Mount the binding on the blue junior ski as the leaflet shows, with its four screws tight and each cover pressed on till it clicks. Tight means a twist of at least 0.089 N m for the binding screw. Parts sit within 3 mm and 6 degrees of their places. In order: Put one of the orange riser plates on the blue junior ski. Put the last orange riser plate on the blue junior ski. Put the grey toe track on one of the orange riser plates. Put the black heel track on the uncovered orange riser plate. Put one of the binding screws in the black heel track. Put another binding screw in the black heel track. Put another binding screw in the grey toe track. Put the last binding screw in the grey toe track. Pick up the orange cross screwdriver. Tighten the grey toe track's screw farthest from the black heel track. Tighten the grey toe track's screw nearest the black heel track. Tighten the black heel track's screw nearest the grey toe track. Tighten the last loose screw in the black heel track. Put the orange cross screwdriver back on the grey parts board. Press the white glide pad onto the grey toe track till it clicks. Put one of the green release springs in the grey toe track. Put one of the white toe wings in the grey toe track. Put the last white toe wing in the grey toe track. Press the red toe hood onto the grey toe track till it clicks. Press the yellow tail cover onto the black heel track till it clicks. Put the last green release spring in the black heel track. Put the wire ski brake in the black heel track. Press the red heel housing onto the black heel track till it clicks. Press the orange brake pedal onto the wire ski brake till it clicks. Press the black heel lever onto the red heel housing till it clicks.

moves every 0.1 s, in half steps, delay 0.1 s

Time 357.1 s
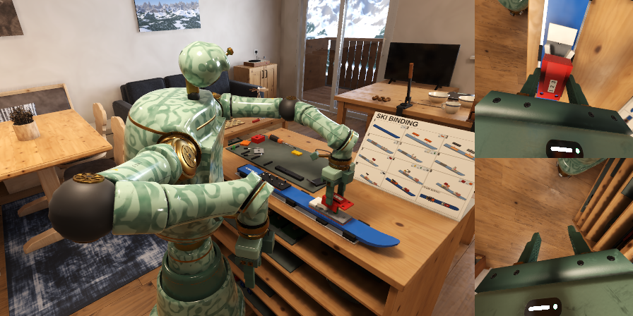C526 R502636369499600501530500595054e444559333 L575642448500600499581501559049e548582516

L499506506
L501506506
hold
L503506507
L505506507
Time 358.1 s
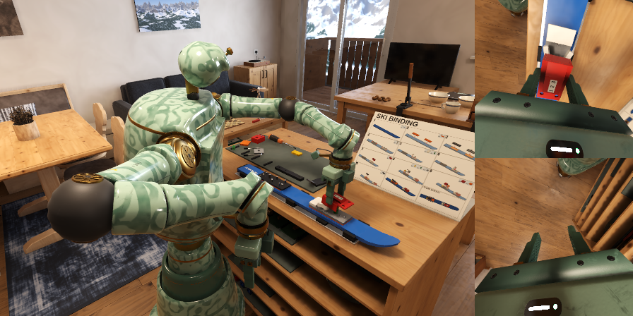C526 R502636369499600501530500595054e444559333 L576642449498600499581502559049e548582516

L513506507
L513506505
L509508504
L505506503501498496500
L504506503501496496500
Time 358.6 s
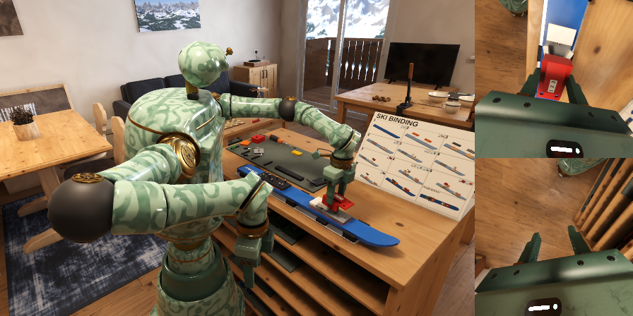C526 R502636369499600501530500595054e444559333 L576642449498600499581502559049e548582515

L500506502
L498506502500498498500
L496506501
hold
hold
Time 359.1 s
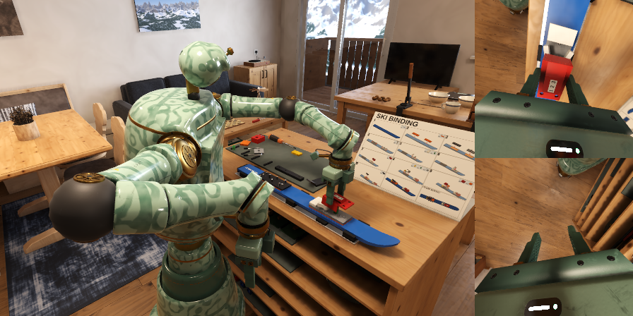C526 R502636369499600501530500595054e444559333 L576642449500600500579501561049e548582516

hold
L500506498
hold
L498506498
L497504495
L497506495
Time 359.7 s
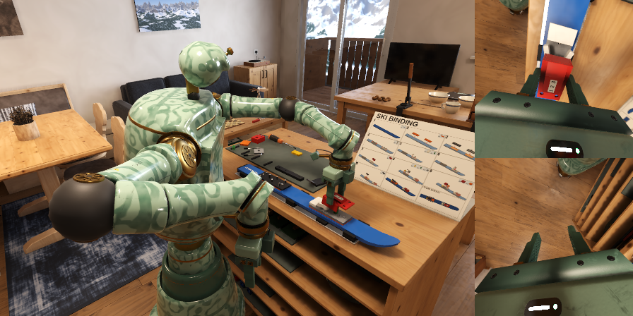C526 R502636369499600501530500595054e444559333 L576642449499600500579500561049e548582515

L497506495
L495504497
L494504499
L494506501
L496506501500500502500
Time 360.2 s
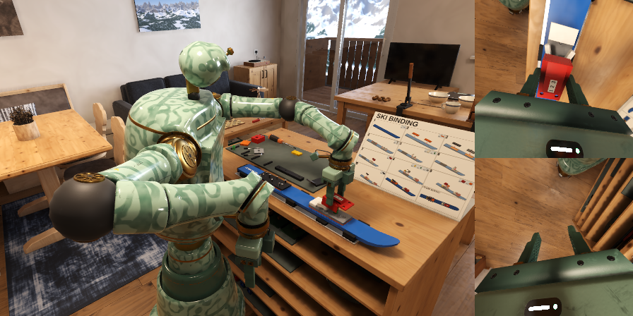C526 R502636369499600501530500595054e444559333 L575642448500600500580500560049e548582515

L496506501500502502500
L494506501
L494504501500496502500
L496506501500492502500
L496506501500496502500
